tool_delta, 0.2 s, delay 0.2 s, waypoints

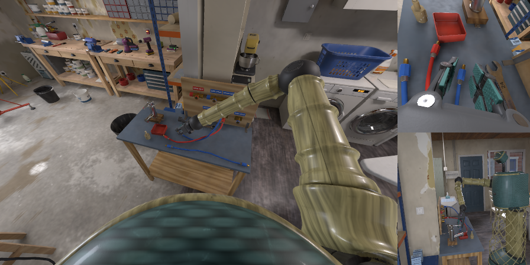R -131 700 647, -53 73 44, 63 0 77, 36. Head 0 49. Camera 1624, 0 75 66, 100 0 0

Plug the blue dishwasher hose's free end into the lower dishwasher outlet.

R493501518501500499499 E501500
